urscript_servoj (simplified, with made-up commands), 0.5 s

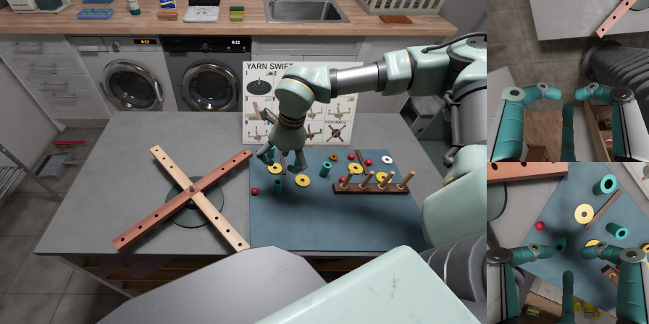R joints 98 57 -113 115 -118 87 -43, 436 -299 123, 1 1 -100, -26 -97 -1, 44, tips 0 -32 134, 26 15 132, -25 15 133. L joints 120 65 -106 123 -110 114 -69, 381 318 295, 0 0 -100, 3 -100 0, 22, tips 0 19 133, 17 -10 133, -16 -10 133. Torso joints 447. Base. Head -24 50. Camera 96 -31 628, 59 -26 -77, -40 -92 0
right: servoj([1.7090, 0.9972, -1.9682, 2.0050, -2.0681, 1.5141, -0.7480])
right: rq_move(175)
right: set_thumb([0.000, -0.032, 0.134])
right: set_index([0.026, 0.015, 0.132])
right: set_middle([-0.025, 0.015, 0.133])
left: servoj([2.1013, 1.1330, -1.8415, 2.1440, -1.9285, 1.9903, -1.2120])
left: rq_move(215)
left: set_thumb([0.000, 0.019, 0.133])
left: set_index([0.017, -0.010, 0.133])
left: set_middle([-0.016, -0.010, 0.133])
set_torso([0.447])
set_base([0.000, 0.000, 0.0000])
set_head([-0.4126, 0.8708])

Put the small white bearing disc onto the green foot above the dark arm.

right: servoj([1.7771, 1.3106, -1.9967, 1.8582, -2.0563, 1.5890, -0.9438])
right: rq_move(182)
right: set_thumb([0.000, -0.028, 0.132])
right: set_index([0.025, 0.014, 0.132])
right: set_middle([-0.024, 0.014, 0.133])
left: servoj([2.1008, 1.1316, -1.8419, 2.1427, -1.9291, 1.9903, -1.2125])
left: set_index([0.017, -0.009, 0.133])
